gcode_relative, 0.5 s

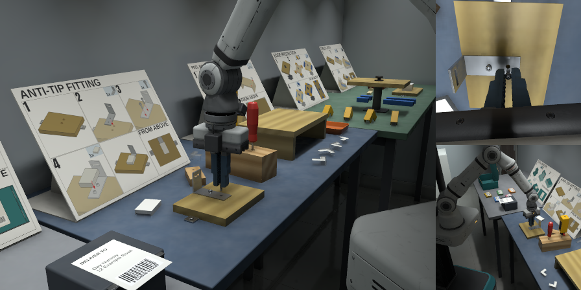R 540 233 858, 0 0 -100, -73 -68 -1, 8. Base. Camera -232 525 1179, 90 -33 -28, -35 -94 -1

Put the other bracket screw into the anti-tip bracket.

G91 G1 X0.2 Y0.1 Z-9.8 A0.0 B0.0 C0.0 S0.0
